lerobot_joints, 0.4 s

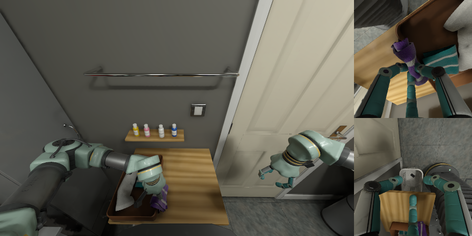R joints 79 79 -89 117 -128 93 42, 397 -424 183, 9 0 -100, -86 51 -8, 51, tips 0 -34 147, 29 17 146, -29 17 147. L joints 74 30 -100 127 -151 103 158, 372 93 110, 12 0 -99, 1 100 0, 10, tips 0 9 146, 10 -12 147, -10 -11 147. Torso joints 506. Base. Head 0 35. Camera 114 -2 708, 82 0 -58, 0 -100 0
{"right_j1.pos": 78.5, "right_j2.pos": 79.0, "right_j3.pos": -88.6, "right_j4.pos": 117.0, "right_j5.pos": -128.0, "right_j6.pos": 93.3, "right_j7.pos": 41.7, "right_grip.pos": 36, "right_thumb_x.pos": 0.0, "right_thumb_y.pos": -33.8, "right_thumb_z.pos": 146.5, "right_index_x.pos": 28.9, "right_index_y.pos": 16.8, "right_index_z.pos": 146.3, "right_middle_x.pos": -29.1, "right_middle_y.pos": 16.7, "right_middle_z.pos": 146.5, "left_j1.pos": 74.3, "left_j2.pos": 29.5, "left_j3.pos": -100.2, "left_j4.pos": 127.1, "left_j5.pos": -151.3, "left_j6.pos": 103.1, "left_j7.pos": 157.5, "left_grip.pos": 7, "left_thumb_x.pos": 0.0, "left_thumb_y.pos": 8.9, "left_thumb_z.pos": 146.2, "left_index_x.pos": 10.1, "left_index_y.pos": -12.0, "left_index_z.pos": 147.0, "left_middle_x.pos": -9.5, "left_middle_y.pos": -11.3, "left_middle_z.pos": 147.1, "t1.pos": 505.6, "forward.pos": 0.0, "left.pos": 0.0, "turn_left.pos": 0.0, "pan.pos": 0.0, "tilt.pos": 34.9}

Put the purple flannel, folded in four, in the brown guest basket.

{"right_j1.pos": 78.5, "right_j2.pos": 79.0, "right_j3.pos": -88.6, "right_j4.pos": 117.0, "right_j5.pos": -128.0, "right_j6.pos": 93.3, "right_j7.pos": 41.7, "right_grip.pos": 36, "right_thumb_x.pos": 0.0, "right_thumb_y.pos": -34.0, "right_thumb_z.pos": 146.6, "right_index_x.pos": 29.2, "right_index_y.pos": 17.1, "right_index_z.pos": 146.3, "right_middle_x.pos": -29.1, "right_middle_y.pos": 17.0, "right_middle_z.pos": 146.3, "left_j1.pos": 73.2, "left_j2.pos": 37.7, "left_j3.pos": -102.5, "left_j4.pos": 128.5, "left_j5.pos": -152.0, "left_j6.pos": 98.0, "left_j7.pos": 154.6, "left_grip.pos": 0, "left_thumb_x.pos": 0.0, "left_thumb_y.pos": -2.6, "left_thumb_z.pos": 140.0, "left_index_x.pos": 10.5, "left_index_y.pos": -6.0, "left_index_z.pos": 146.2, "left_middle_x.pos": -9.7, "left_middle_y.pos": -6.3, "left_middle_z.pos": 146.2, "t1.pos": 505.8, "forward.pos": 0.0, "left.pos": 0.0, "turn_left.pos": 0.0, "pan.pos": -0.1, "tilt.pos": 34.9}
